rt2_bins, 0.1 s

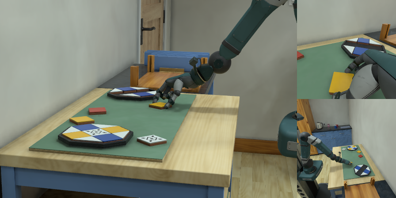R 545 114 24, 36 56 -74, 84 -54 0, 34, tips 15 14 125, 15 81 126, 6 44 70. Camera -49 1632 408, 38 -90 -22, -92 -39 2

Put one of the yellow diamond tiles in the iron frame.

0 128 128 128 121 132 133 175 128 128 128 128 128 128 128 128 128
